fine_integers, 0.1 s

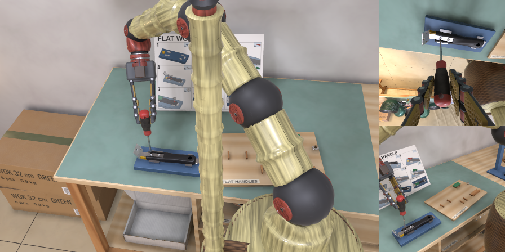R 401 464 207, -61 -13 -78, 20 -98 0, 32. Camera -504 127 1080, 70 15 -70, 15 -99 -6
40104,46390,20703,28895,2990,-10123,3244

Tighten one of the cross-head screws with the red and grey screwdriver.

40096,46474,20487,29555,3075,-8441,0
